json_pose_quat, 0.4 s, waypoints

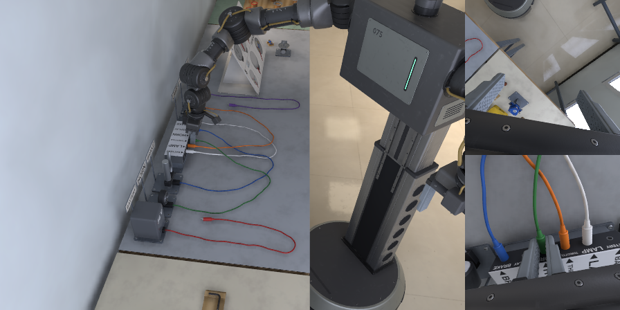R 549 -455 910, 11 -9 -99, 60 80 0, 11. L 416 452 1332, 0 0 -100, 0 100 0, 110. Camera 993 658 1956, -35 -63 -69, -87 49 0
{"right": {"position": [0.549, -0.455, 0.910], "rotation": [0.066, 0.315, 0.947, -0.024], "gripper": 0.011}, "left": {"position": [0.416, 0.452, 1.332], "rotation": [0.000, 0.000, -1.000, 0.000], "gripper": 0.110}}

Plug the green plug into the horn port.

{"right": {"position": [0.548, -0.455, 0.909], "rotation": [0.066, 0.315, 0.946, -0.023], "gripper": 0.026}, "left": {"position": [0.416, 0.453, 1.332]}}
